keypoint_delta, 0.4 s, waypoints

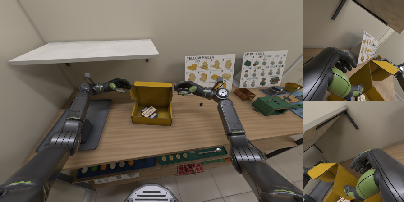R 155 357 477, -97 20 -16, -18 -10 98, 42, tips 15 18 124, 22 75 125, 4 76 125, -12 75 122, -27 78 109. L -148 359 497, 93 20 -32, -34 13 -93, 42, tips 15 -18 124, 21 -75 125, 4 -75 125, -12 -76 122, -28 -78 110. Base. Head 0 43. Camera 542, 0 68 73, 100 0 0

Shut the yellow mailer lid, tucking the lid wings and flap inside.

R486500499499499506502501498t500501500m500500500r500500500l499500500 L525501495501497499501500509t500500500i500500500m500500500r500500500l500500500 B500500500
